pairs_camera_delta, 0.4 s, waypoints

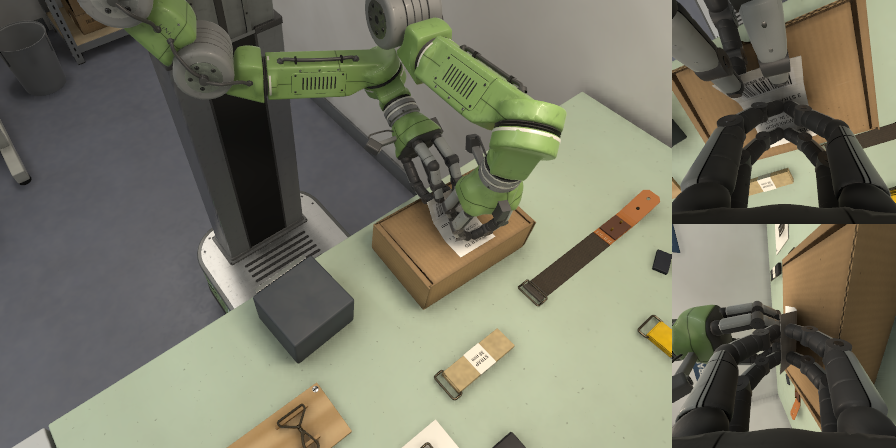R 183 -51 855, 41 89 -22, -18 31 93, 2, tips 18 -9 146, 18 9 146, -18 9 146, -18 -8 146. L 220 1 844, -6 46 89, 98 -16 15, 0, tips 18 6 146, 18 -7 146, -18 -6 146, -18 7 146. Base. Camera 785, -1 -58 -81

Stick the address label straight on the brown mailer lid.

R: position x=+0 y=+0 z=+0 grip=+21 thumb thumb_x=+0 thumb_y=-11 thumb_z=+0 index index_x=+0 index_y=+12 index_z=+0 middle middle_x=+0 middle_y=+14 middle_z=-1 ring ring_x=+0 ring_y=-10 ring_z=+0 | L: position x=+0 y=+1 z=+2 rotation rx=-0.1 ry=+0.0 rz=-0.1 thumb thumb_x=+0 thumb_y=-2 thumb_z=-1 index index_x=+0 index_y=+3 index_z=-1 middle middle_x=+0 middle_y=+3 middle_z=-2 ring ring_x=+0 ring_y=-3 ring_z=-1 | base forward=+0 left=+0 turn_left=+0.0
